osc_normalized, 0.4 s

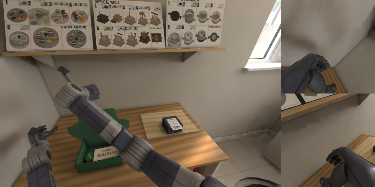R 703 80 391, 72 42 -56, 50 -87 0, 50, tips 15 14 125, 21 79 126, 4 79 125, -12 80 122, -27 82 109. L 697 299 217, 92 -30 -26, -31 -95 0, 50, tips 15 -14 124, 21 -79 125, 4 -79 126, -12 -80 122, -27 -82 109. Base. Camera 120 -28 673, 83 -29 -48, -33 -94 0

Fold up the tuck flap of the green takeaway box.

[-0.001, 0.002, -0.002, 0.000, 0.000, 0.000, -0.05, 0.000, 0.000, 0.000, 0.000, 0.000, 0.000, 0.000, 0.000, 0.000, 0.000, 0.000, 0.000, 0.000, 0.000, 0.000, 0.001, 0.003, -0.001, 0.000, 0.000, 0.000, -0.04, 0.000, 0.000, 0.000, 0.000, 0.000, 0.000, 0.000, 0.000, 0.000, 0.000, 0.000, 0.000, 0.000, 0.000, 0.000, 0.008, 0.515, -0.212]
